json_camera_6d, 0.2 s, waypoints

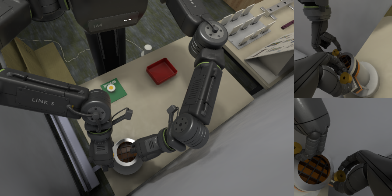R -119 182 515, -10 42 90, 8 91 -41, 24, tips 13 21 104, 20 57 105, 5 57 105, -8 34 55, -18 33 50. L -12 161 536, -11 41 90, 96 -20 21, 23, tips 12 -22 104, 20 -57 105, 6 -57 105, -8 -34 55, -18 -33 50. Base. Camera 722, 10 -42 -90
{"right": {"position": [-0.119, 0.182, 0.515], "rotation": [0.992, -0.032, 0.124, 0.081, 0.908, -0.410], "gripper": 0.024, "thumb": [0.013, 0.021, 0.104], "index": [0.020, 0.057, 0.105], "middle": [0.005, 0.057, 0.105], "ring": [-0.008, 0.034, 0.055], "little": [-0.018, 0.033, 0.050]}, "left": {"position": [-0.012, 0.161, 0.536], "rotation": [-0.263, -0.889, 0.375, 0.958, -0.197, 0.207], "gripper": 0.023, "thumb": [0.012, -0.022, 0.104], "index": [0.020, -0.057, 0.105], "middle": [0.006, -0.057, 0.105], "ring": [-0.008, -0.034, 0.055], "little": [-0.018, -0.033, 0.050]}, "base": [0.000, 0.000, 0.000]}

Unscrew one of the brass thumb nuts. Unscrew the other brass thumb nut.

{"right": {"position": [-0.119, 0.182, 0.514], "rotation": [0.954, -0.219, 0.206, 0.283, 0.883, -0.374], "gripper": 0.005, "thumb": [0.014, 0.039, 0.099], "index": [0.019, 0.049, 0.103], "middle": [0.005, 0.050, 0.103], "ring": [-0.008, 0.034, 0.053], "little": [-0.017, 0.033, 0.048]}, "left": {"position": [-0.011, 0.161, 0.536], "rotation": [-0.462, -0.823, 0.330, 0.880, -0.381, 0.282], "gripper": 0.005, "thumb": [0.014, -0.038, 0.099], "index": [0.019, -0.050, 0.103], "middle": [0.005, -0.049, 0.102], "ring": [-0.008, -0.034, 0.053], "little": [-0.017, -0.033, 0.048]}, "base": [0.000, 0.000, 0.000]}
